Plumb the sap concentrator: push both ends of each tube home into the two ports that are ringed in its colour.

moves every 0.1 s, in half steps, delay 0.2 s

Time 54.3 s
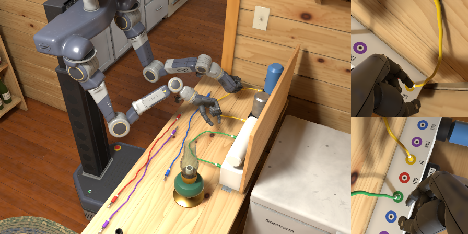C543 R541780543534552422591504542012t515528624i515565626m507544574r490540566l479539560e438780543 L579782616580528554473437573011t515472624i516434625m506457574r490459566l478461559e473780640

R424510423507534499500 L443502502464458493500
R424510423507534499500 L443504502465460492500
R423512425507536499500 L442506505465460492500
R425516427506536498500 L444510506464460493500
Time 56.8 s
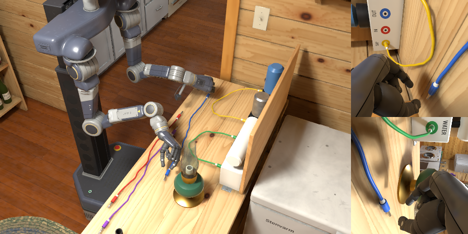C543 R492794497475567430594500466012t515528624i515565626m507544574r490540566l479539560e410787552 L542794620530569565409500542011t515472624i516434625m506457574r490459566l478461559e451786647

R498528504 L497528500
R497532502 L497530500
R498530501t500504500i500495500 L498528501t500497500i499502500
R498522501t500505500 L498522501t500496500i500503500
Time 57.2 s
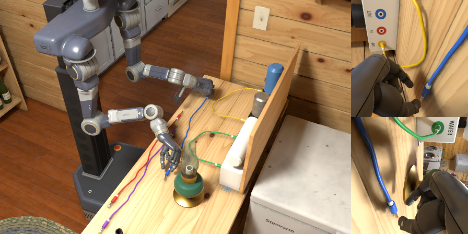C543 R492799497475567430594500466012t515528624i515565626m507544574r490540566l479539560e408787554 L542799620531569565410500543011t515472624i516434625m506457574r490459566l478461559e449787649

R498514501i501494500 L498516501i500503500
R498506501t500505500i501494500 Lt500497500i500504500
Rt500504500i501494500 Lt500497500
Rt500502499i500497499 Lt500497500i500504500
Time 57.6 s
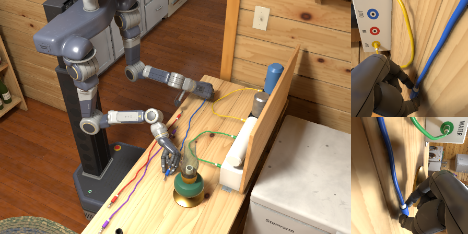C543 R492804497475567430594500466005t515532624i515561626m507544574r490540566l479539560e406787555 L542804620531569565410500543007t515468624i516436625m506457574r490459566l478461559e448787650

Rt501507498i501491497m500500499r500500499l500500499 Lt500497500i500504500
Rt501512496i502487495m500500497r500500497l501500497 Lt500499500i500504500
Rt501507498i501492497 Lt501497499i501504499r500500499
Rm500500497r500500497l501500497 Lt501490497i501509497m500500498r500500497l501499498
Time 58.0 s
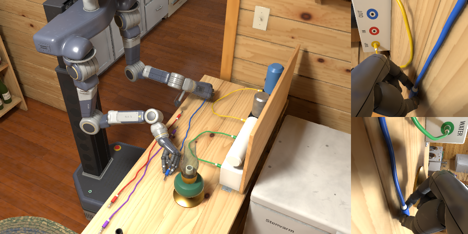C543 R492804497475567430594499466003t515533624i516559626m507544574r490540566l478539560e406787555 L542804620531569565410500543003t515466624i515439626m506457574r490459566l478461559e448787650

R500492500m500500497r500500497 L500490500500502500500t502484494i503515494m500500497
R503480500500496503500m500500497l500500498 L505478496501506502500t501489496i502510496r500500497l501499497
R513462500500488503500m500500497r500500497l500500498 L518462491501514502500t501494498i501505498m500500497r500500497
R526452500501482502500 L532448482501522502500m500500497r500500497l500500498
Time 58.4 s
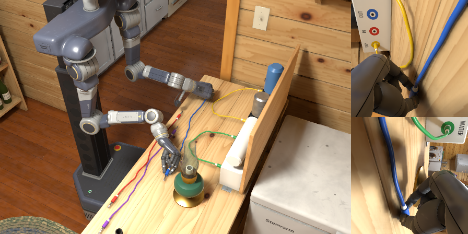C543 R492804497475567430594500466002t515534624i516558625m507544570r490540562l479539556e406787555 L542804620532569565410500544001t515465624i516441625m506456572r490459564l479460558e448787650

R544444501500474503500i501493498m500500497r500501498l500501498 L549442472502532503500m500500497r500500497l500500498
R561444503499466506500 L563446463504540505500i501507498m500500497r500500497l500500498
R569452507501462504500t501508497i501492497m500500497r500501498l500501498 L569456461504542505500t501492498i501509497m500500497l500499498
R568464512501462504500t501510497i501490497r500501498 L567466462504542502500t500490497i501510497m500500497r500499497l500499498
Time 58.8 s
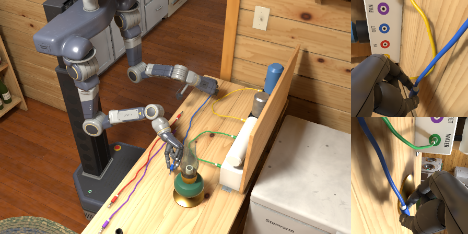C543 R499794497483566427598502480003t515533624i516558625m507544567r490540559l479540554e411787551 L550793615541569560419498558001t515465624i516440625m506456569r490459561l479460555e453786645

R565472520501462504500t501512496i502489496m500501498l500501499 L558474467504544502500t501488496i502512496m500500497l500499498e546484474
R559476527501460504500t501513496i502487495r500501499l500501499e536486462 L549478472502544503500t501487495i502513495
R553480532501460504500t502515495i503486494r499501499 L540482473502544503500t502485495i503515495m500499498r499499499l500499499
R548486536501462507500t502516495i503484494r499502499 L534484478504544502500
